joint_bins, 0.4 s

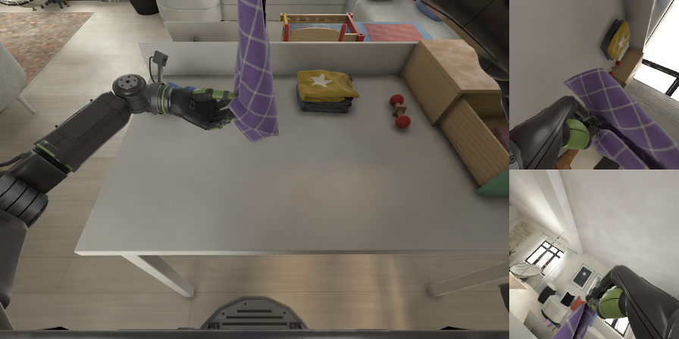R joints 93 29 -57 120 25 -73 62, 511 -2 1333, 78 33 -53, 48 21 85, 0, tips 14 44 124, 22 49 125, 6 50 125, -13 47 122, -28 49 109. L joints 57 37 -57 77 142 -66 79, 508 40 1064, -29 -84 46, -21 53 82, 0, tips 14 -47 122, 23 -52 126, 4 -48 127, -12 -47 122, -28 -49 109. Torso joints 417. Base. Head 0 54. Camera 97 1 1376, 59 0 -81, 0 -100 0

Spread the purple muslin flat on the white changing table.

128 128 128 128 128 128 128 0 128 128 128 128 128 128 128 128 128 128 128 128 128 128 128 128 129 128 129 127 129 127 0 128 128 128 128 128 128 128 128 128 128 128 128 128 128 128 128 128 128 128 128 128
